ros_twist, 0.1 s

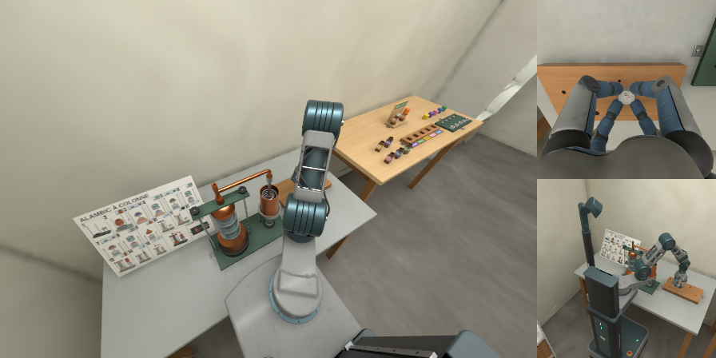R 440 -348 101, 0 -1 -100, 72 70 0, 25, tips 0 -21 156, 22 0 156, 0 23 156, -22 0 156. Base. Camera 8 122 837, 57 -34 -75, -51 -86 0

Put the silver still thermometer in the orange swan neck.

twist: {linear: {x: 0.014, y: 0.139, z: 0.166}, angular: {x: 0.00, y: 0.00, z: 0.00}}
gripper: {position: 0.010}
thumb: {thumb_x: 0.000, thumb_y: 0.000, thumb_z: 0.000}
index: {index_x: 0.000, index_y: 0.000, index_z: 0.000}
middle: {middle_x: 0.000, middle_y: 0.000, middle_z: 0.000}
ring: {ring_x: 0.000, ring_y: 0.000, ring_z: 0.000}
cmd_vel: {linear: {x: 0.000, y: 0.000}, angular: {z: 0.00}}
